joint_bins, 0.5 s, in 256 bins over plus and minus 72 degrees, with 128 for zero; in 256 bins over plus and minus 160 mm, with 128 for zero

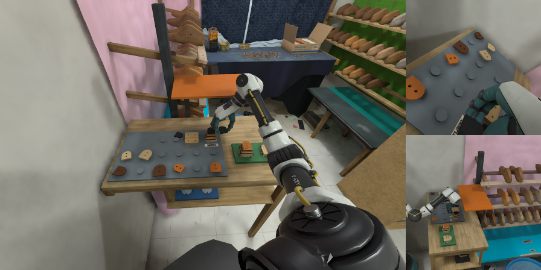R joints 36 44 82 77 -106 -60, 481 -413 135, -1 0 -100, 37 93 -1, 34, tips 15 22 124, 24 71 125, 6 71 125, -10 42 56, -22 42 51. Torso joints 457. Base. Head -31 44. Camera 62 -49 624, 62 -38 -69, -52 -85 0

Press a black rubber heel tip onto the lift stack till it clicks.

128 128 128 128 128 128 51 128 128 128 128 128 128 128 128 128 128 128 128 128 128 128 128 128 128 110 128 128
